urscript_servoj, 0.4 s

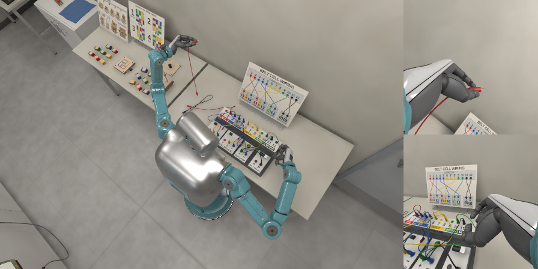R joints -30 61 53 131 98 -60 38, 376 -323 1061, 6 71 -70, 100 -9 0, 9, tips 17 30 106, 18 64 108, 7 44 75. L joints 79 54 -1 106 69 -81 97, 507 340 1433, 57 -81 -10, -82 -57 0, 1, tips 15 -35 125, 17 -57 126, 6 -45 62. Torso joints 299. Base. Camera -136 -397 2387, 23 34 -91, 62 -77 -13
servoj([-0.5310, 1.0627, 0.9170, 2.2915, 1.7142, -1.0431, 0.6589]) # right
rq_move(232) # right
set_thumb([0.017, 0.030, 0.106]) # right
set_index([0.018, 0.064, 0.108]) # right
set_middle([0.007, 0.044, 0.075]) # right
servoj([1.3819, 0.9383, -0.0209, 1.8526, 1.2014, -1.4179, 1.6858]) # left
rq_move(253) # left
set_thumb([0.015, -0.035, 0.125]) # left
set_index([0.017, -0.057, 0.126]) # left
set_middle([0.006, -0.045, 0.062]) # left
set_torso([0.299])
set_base([0.000, 0.000, 0.0000])

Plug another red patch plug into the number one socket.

servoj([-0.5307, 1.0621, 0.9171, 2.2907, 1.7157, -1.0434, 0.6581]) # right
servoj([1.4070, 0.9332, -0.0302, 1.8384, 1.1992, -1.4214, 1.6862]) # left
rq_move(254) # left
set_thumb([0.017, -0.044, 0.122]) # left
set_index([0.018, -0.049, 0.123]) # left
set_middle([0.006, -0.045, 0.063]) # left
